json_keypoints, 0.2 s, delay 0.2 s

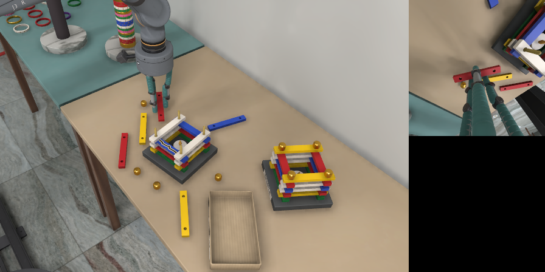R 667 95 52, 0 0 -100, -1 -100 0, 27. Camera 256 -592 760, 45 51 -73, 78 -63 4
{"arm": {"points": [667.5, 94.9, 172.2, 667.5, 118.4, 52.2, 666.9, 71.2, 52.3]}}

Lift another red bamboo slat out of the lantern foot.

{"arm": {"points": [667.2, 93.7, 136.1, 669.2, 113.4, 16.2, 666.5, 75.1, 16.0]}}
